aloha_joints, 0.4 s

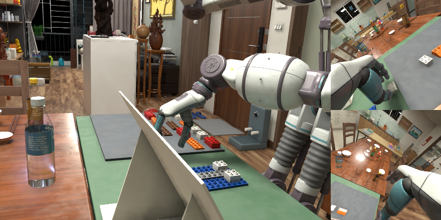R joints 74 47 -46 119 54 -101 53, 640 -187 513, 0 0 -100, 100 0 0, 119, tips 21 -14 152, 30 130 154, 6 130 155. L joints 29 44 -50 113 11 -71 61, 573 179 59, 2 0 -100, -100 -7 -2, 35, tips 21 -30 153, 34 -86 155, 9 -86 155. Torso joints 566. Camera 779 1088 398, -19 -95 -25, -98 18 5
[0.498, 0.764, -0.878, 1.977, 0.192, -1.232, 1.061, 0.30, 0.021, -0.030, 0.153, 0.034, -0.086, 0.155, 0.009, -0.086, 0.155, 1.298, 0.814, -0.811, 2.078, 0.944, -1.765, 0.929, 1.00, 0.021, -0.014, 0.152, 0.030, 0.130, 0.154, 0.006, 0.130, 0.155, 0.566]

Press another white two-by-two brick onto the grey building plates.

[0.492, 0.760, -0.879, 1.965, 0.184, -1.219, 1.063, 0.30, 0.021, -0.030, 0.153, 0.034, -0.086, 0.155, 0.009, -0.086, 0.155, 1.297, 0.814, -0.811, 2.078, 0.944, -1.765, 0.929, 1.00, 0.021, -0.014, 0.152, 0.030, 0.130, 0.154, 0.006, 0.130, 0.155, 0.566]
